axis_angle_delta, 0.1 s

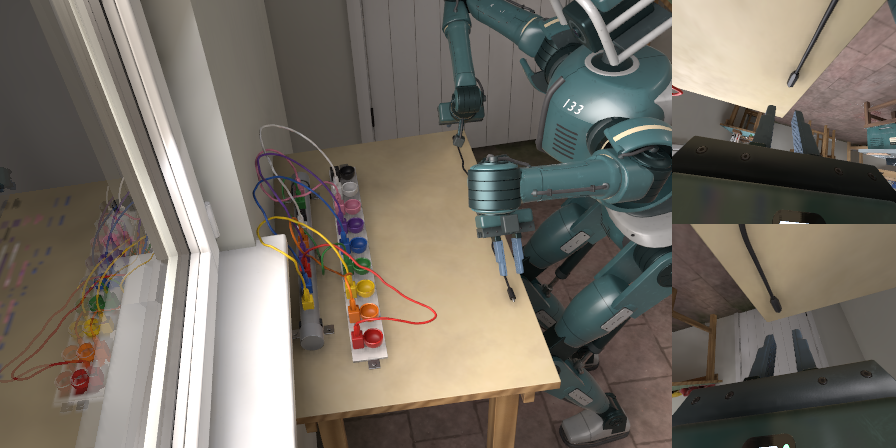R 267 -352 75, 0 -66 -75, 100 -4 3, 24. L 268 202 76, 0 67 -74, -100 -7 -6, 24. Base. Camera 601 1213 1182, 1 -74 -67, -99 9 -11

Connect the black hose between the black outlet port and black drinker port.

right position: -0.2 -0.3 -1.1; rotation: -0.79 0.47 0.39 3.8
left position: -0.3 0.1 -1.1; rotation: 0.51 0.65 -0.57 4.4
base: 0.0 0.0 0.0
